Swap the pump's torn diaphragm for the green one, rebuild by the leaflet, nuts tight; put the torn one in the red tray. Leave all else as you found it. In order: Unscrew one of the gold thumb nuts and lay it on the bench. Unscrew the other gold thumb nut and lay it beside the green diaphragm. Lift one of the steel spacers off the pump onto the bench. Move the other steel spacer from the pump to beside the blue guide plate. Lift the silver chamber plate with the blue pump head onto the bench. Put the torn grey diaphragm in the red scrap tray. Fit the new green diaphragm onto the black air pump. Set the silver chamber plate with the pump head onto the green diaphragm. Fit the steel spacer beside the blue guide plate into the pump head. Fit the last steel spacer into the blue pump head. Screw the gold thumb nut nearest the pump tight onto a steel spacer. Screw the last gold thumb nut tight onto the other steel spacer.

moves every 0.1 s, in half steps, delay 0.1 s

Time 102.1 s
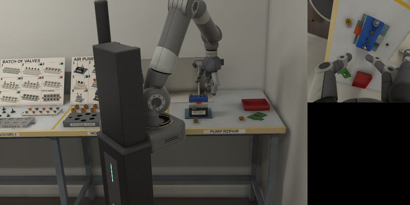C519 R562640691500600502476498597039t500468676i530624657m500530678r470623659e524527609

R481490510502500502500
hold
hold
hold
Rt500499500m500501500
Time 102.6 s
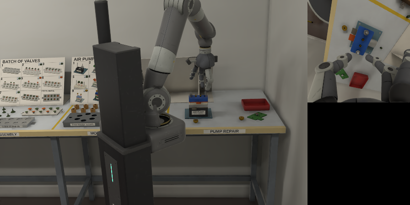C519 R558638693499600503476497597039t500468676i530624657m500530678r470623659e523526609

Rt500491504m500509503
Rt500471507m500528506
Rt500453504m500546503
Rt500451497m500548497
Rt500465494m500533494
